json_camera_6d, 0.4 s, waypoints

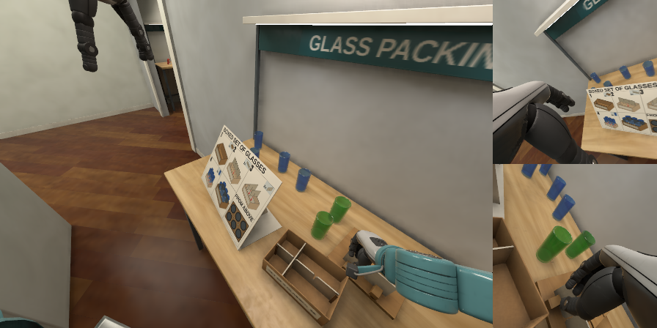R 296 259 473, 1 77 64, 33 -61 72, 14, tips 15 33 124, 21 61 125, 5 61 125. L -215 -184 300, 0 78 62, -28 60 -75, 96, tips 15 12 123, 21 -106 124, 4 -106 125. Base. Camera 617, 0 -78 -63
{"right": {"position": [0.296, 0.259, 0.473], "rotation": [-0.945, -0.202, 0.258, 0.327, -0.608, 0.724], "gripper": 0.014, "thumb": [0.015, 0.033, 0.124], "index": [0.021, 0.061, 0.125], "middle": [0.005, 0.061, 0.125]}, "left": {"position": [-0.215, -0.184, 0.300], "rotation": [0.959, 0.176, -0.222, -0.283, 0.599, -0.749], "gripper": 0.096, "thumb": [0.015, 0.012, 0.123], "index": [0.021, -0.106, 0.124], "middle": [0.004, -0.106, 0.125]}, "base": [0.000, 0.000, 0.000]}

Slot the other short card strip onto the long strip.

{"right": {"position": [0.354, 0.272, 0.460], "rotation": [-0.704, -0.443, 0.554, 0.710, -0.443, 0.548], "gripper": 0.015, "thumb": [0.015, 0.032, 0.124], "index": [0.021, 0.061, 0.125], "middle": [0.005, 0.062, 0.125]}, "left": {"position": [-0.215, -0.184, 0.300], "rotation": [0.959, 0.176, -0.222, -0.283, 0.599, -0.749], "gripper": 0.096, "thumb": [0.015, 0.012, 0.123], "index": [0.021, -0.106, 0.124], "middle": [0.004, -0.106, 0.125]}, "base": [0.000, 0.000, 0.000]}
